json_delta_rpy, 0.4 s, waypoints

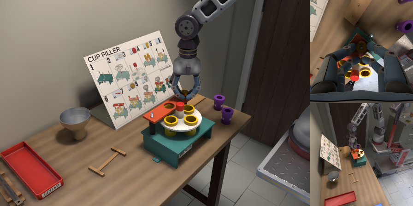R 711 164 163, 0 -1 -100, -75 -66 0, 23, tips 18 -19 147, 18 20 147, -18 8 144, -18 -10 143. Base. Camera 236 836 657, 57 -61 -55, -74 -68 -1

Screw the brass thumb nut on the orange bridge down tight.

{"arm": {"position": {"x": -6.2, "y": -13.9, "z": -0.6}, "rotation": {"roll": 0.0, "pitch": 0.0, "yaw": 49.5}, "grip": 0.27, "thumb": {"thumb_x": 0.1, "thumb_y": -6.3, "thumb_z": 0.1}, "index": {"index_x": 0.0, "index_y": 5.4, "index_z": -1.0}, "middle": {"middle_x": 0.0, "middle_y": 13.2, "middle_z": 2.0}, "ring": {"ring_x": 0.0, "ring_y": -10.5, "ring_z": 2.6}}}
